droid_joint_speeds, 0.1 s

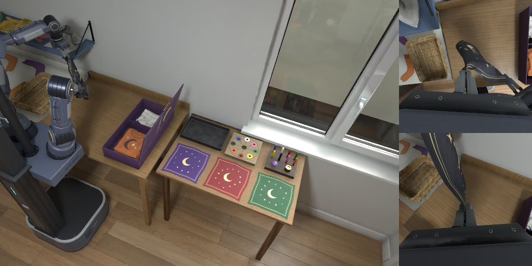R joints -59 8 -36 134 -17 3 -3, 408 -45 333, 59 43 -69, 61 -80 2, 2. L joints -30 27 -1 63 -24 94 13, 498 106 502, 14 7 -99, -22 -97 -10, 2. Torso joints 571. Base. Camera -639 -1207 1564, 64 21 -74, 39 -92 7

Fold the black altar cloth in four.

[-0.03, -0.39, 0.07, -0.33, -0.16, 1.11, -0.11, 1.00, 0.03, -0.18, 0.10, 0.28, -0.03, -0.11, -0.47, 1.00, 0.000, 0.000, 0.000, 0.00]
